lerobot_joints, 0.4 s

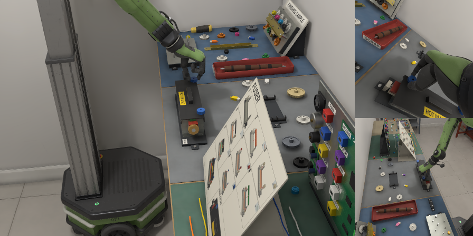R joints -53 98 120 -32 101, 375 -381 99, 0 0 -100, 100 -5 0, 11, tips 14 27 126, 17 61 125, 7 45 69, -10 41 62. Torso joints 816. Base. Camera 176 -1815 843, 8 84 -53, 99 -13 -6
{"j1.pos": -53.2, "j2.pos": 98.4, "j3.pos": 120.1, "j4.pos": -31.8, "j5.pos": 100.8, "grip.pos": 11, "thumb_x.pos": 14.1, "thumb_y.pos": 27.4, "thumb_z.pos": 125.7, "index_x.pos": 16.6, "index_y.pos": 61.2, "index_z.pos": 125.5, "middle_x.pos": 6.9, "middle_y.pos": 44.8, "middle_z.pos": 69.4, "ring_x.pos": -10.0, "ring_y.pos": 41.4, "ring_z.pos": 61.6, "t1.pos": 816.1, "forward.pos": 0.0, "left.pos": 0.0, "turn_left.pos": 0.0}

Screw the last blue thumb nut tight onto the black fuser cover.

{"j1.pos": -53.3, "j2.pos": 98.5, "j3.pos": 120.1, "j4.pos": -31.8, "j5.pos": 101.0, "grip.pos": 17, "thumb_x.pos": 15.4, "thumb_y.pos": 24.2, "thumb_z.pos": 124.7, "index_x.pos": 15.3, "index_y.pos": 67.6, "index_z.pos": 125.6, "middle_x.pos": 6.9, "middle_y.pos": 44.7, "middle_z.pos": 68.5, "ring_x.pos": -10.0, "ring_y.pos": 41.4, "ring_z.pos": 61.3, "t1.pos": 816.1, "forward.pos": 0.0, "left.pos": 0.0, "turn_left.pos": 0.0}
